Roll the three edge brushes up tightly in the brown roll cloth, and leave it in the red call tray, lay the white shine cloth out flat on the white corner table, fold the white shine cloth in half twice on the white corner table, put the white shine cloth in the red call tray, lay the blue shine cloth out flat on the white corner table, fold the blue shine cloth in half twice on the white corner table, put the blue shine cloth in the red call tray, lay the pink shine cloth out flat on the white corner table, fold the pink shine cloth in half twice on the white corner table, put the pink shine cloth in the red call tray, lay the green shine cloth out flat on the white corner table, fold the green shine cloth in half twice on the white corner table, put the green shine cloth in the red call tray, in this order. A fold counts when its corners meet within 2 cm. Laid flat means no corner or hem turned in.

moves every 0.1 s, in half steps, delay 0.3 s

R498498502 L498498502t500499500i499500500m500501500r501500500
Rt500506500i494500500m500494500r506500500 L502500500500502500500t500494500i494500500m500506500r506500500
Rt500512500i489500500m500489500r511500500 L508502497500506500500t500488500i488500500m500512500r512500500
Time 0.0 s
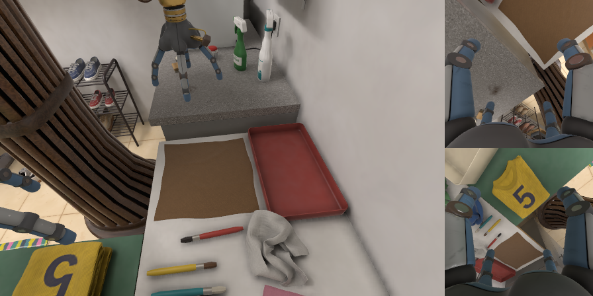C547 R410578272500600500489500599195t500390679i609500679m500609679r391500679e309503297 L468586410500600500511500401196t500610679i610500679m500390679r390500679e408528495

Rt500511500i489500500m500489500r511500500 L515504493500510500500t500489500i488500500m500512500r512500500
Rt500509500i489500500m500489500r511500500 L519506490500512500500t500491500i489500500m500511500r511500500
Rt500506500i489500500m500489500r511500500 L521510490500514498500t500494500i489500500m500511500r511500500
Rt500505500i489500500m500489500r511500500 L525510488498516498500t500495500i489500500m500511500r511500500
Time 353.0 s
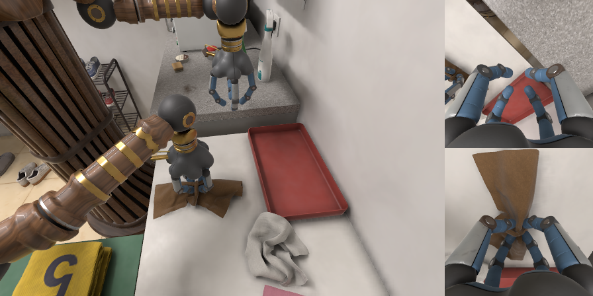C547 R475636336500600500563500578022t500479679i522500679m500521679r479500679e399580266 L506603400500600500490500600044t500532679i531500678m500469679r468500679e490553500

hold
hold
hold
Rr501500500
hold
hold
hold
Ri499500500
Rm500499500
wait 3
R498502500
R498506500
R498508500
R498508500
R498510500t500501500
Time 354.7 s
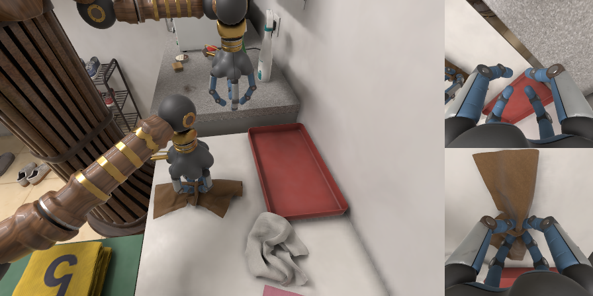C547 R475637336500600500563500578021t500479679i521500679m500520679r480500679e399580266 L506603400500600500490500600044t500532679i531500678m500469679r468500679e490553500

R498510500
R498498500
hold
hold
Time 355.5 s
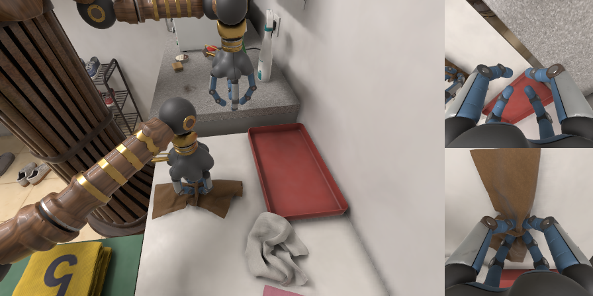C547 R475638336500600500563500578021t500479679i521500679m501520679r479499679e399581266 L506603400500600500490500600044t500532679i531500678m500469679r468500679e490553500

Rt500498500i501500500m499502500r499501500
Rt500495500i504500500m499505500r495501500
Rt500494500i506500500m499507500r494501500
Rm499506500r494501500
hold
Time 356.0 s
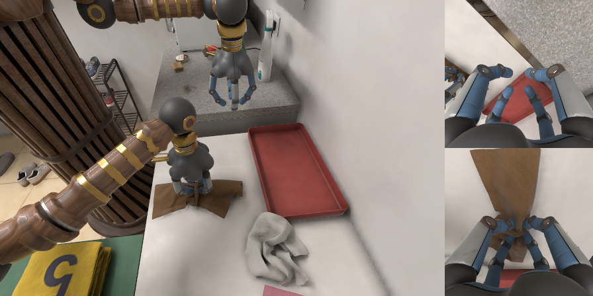C547 R475638336500600500563500578025t500477679i522500679m501522679r478499679e399581266 L506603400500600500490500600044t500532679i531500678m500469679r468500679e490553500

Rt500497500i503500500m500504500r496500500
Rt500497500i503500500
hold
R498500502
Rt500497500i503500500m500503500r497500500
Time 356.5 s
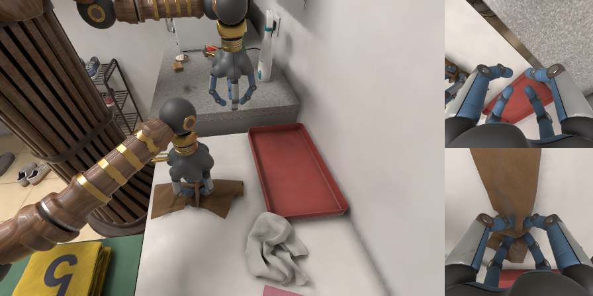C547 R475638336500600500563500578039t500471679i529500679m500529679r471500679e399581266 L506603400500600500490500600044t500532679i531500678m500469679r468500679e490553500

hold
R500500500
hold
R498500500t500497500i503500500m500503500r497500500
hold
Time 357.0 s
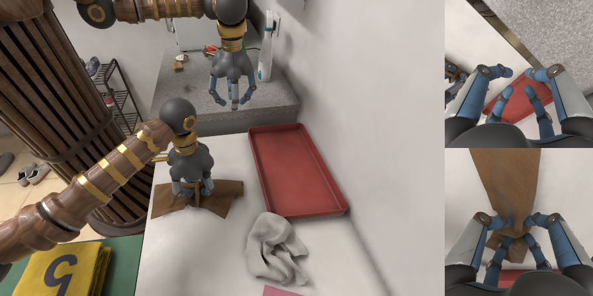C547 R475638336500600500563500578044t500468679i531500679m500532679r469500679e399581266 L506603400500600500490500600044t500532679i531500678m500469679r468500679e490553500

R498500500t500498500
R498502500
Rt500497500i503500500m500503500r497500500
R498500502
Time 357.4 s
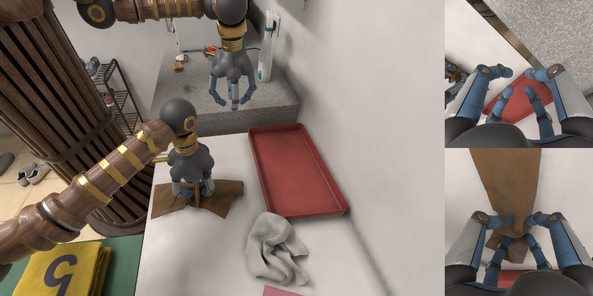C547 R475639336500600500563500578049t500465679i534500679m500534679r466500679e399581266 L506603400500600500490500600044t500532679i531500678m500469679r468500679e490553500

R498502502t500498500
hold
Rt500498500i503500500m500503500r497500500
R498498500
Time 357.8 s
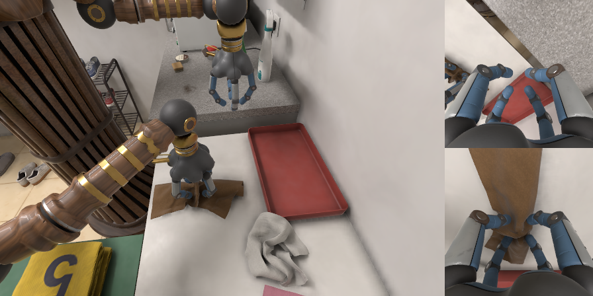C547 R475639336500600500563500578054t500463679i536500679m500537679r464500679e399582267 L506603400500600500490500600044t500532679i531500678m500469679r468500679e490553500

Rt500498500
R498500500
Rt500497500i503500500m500503500r497500500
hold
Rm500502500
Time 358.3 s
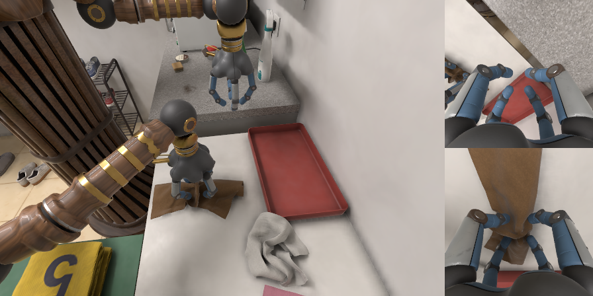C547 R475640336500600500563500578060t500461679i539500679m500540679r461500679e399582266 L506603400500600500490500600044t500532679i531500678m500469679r468500679e490553500

R498500502
R498502502t500497500i503500500m500503500r497500500
hold
R498500500m500502500
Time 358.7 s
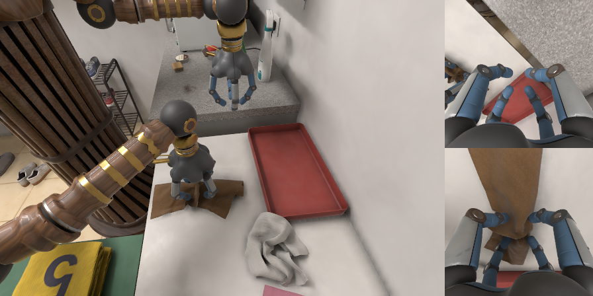C547 R475640336500600500563500578065t500458679i542500679m500542679r458500679e399582267 L506603400500600500490500600044t500532679i531500678m500469679r468500679e490553500

hold
R498500500t500497500i503500500m500503500r497500500
hold
R498500500t500498500
hold
Rt500498500i503500500m500503500r497500500
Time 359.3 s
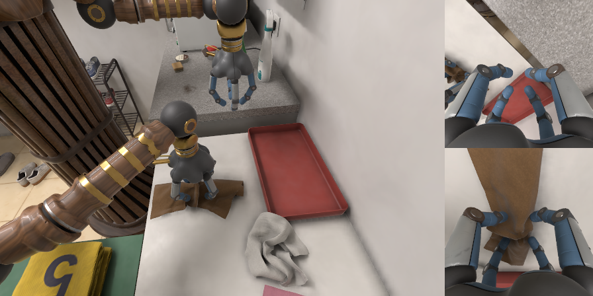C547 R475641336500600500563500578074t500453679i547500679m500547679r453500679e399582267 L506603400500600500490500600044t500532679i531500678m500469679r468500679e490553500

R498500502
Rt500498500m500502500
hold
R498500500t500497500i503500500m500503500r497500500
hold
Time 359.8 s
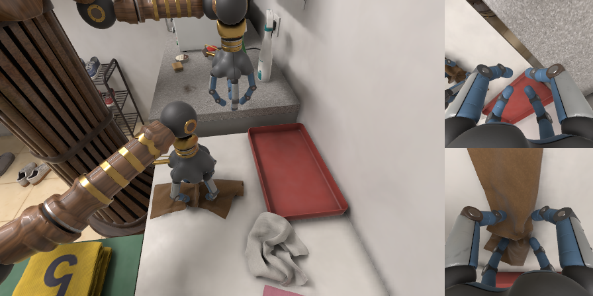C547 R475641336500600500563500578080t500451679i550500679m500550679r450500679e399582267 L506603400500600500490500600044t500532679i531500678m500469679r468500679e490553500

Rm500502500r498500500
hold
R498500500t500497500i503500500m500503500r497500500
R498502500
Rm500502500r498500500
R498500502
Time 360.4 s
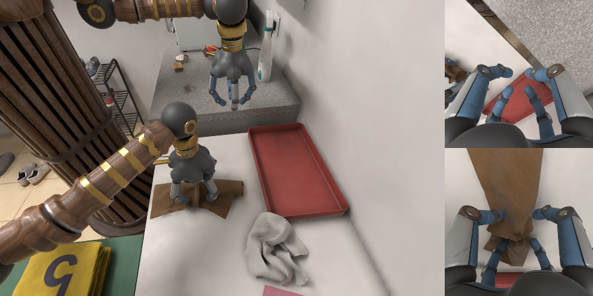C547 R475641336500600500563500578086t500447679i553500679m500553679r447500679e398583267 L506603400500600500490500600044t500532679i531500678m500469679r468500679e490553500

R498500502t500497500i503500500m500503500r497500500
R498502500
Rt500498500
R498500500r499500500
R498500502t500498500i503500500m500503500r497500500
